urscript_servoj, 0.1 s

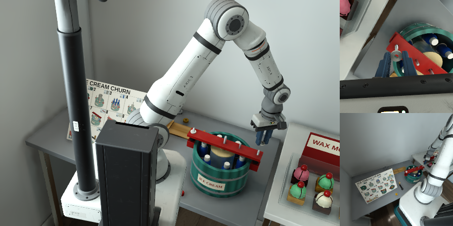R joints 58 27 118 1 35 94, 302 -392 1005, 1 0 -100, -45 89 0, 23. Torso joints 599. Base. Camera -750 -182 1852, 80 11 -59, 18 -98 6
servoj([1.0193, 0.4727, 2.0517, 0.0128, 0.6164, 1.6396])
rq_move(202)
set_torso([0.599])
set_base([0.000, 0.000, 0.0000])

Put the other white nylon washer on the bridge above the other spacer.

servoj([1.0234, 0.4956, 2.0579, 0.0046, 0.5874, 1.6384])
rq_move(216)
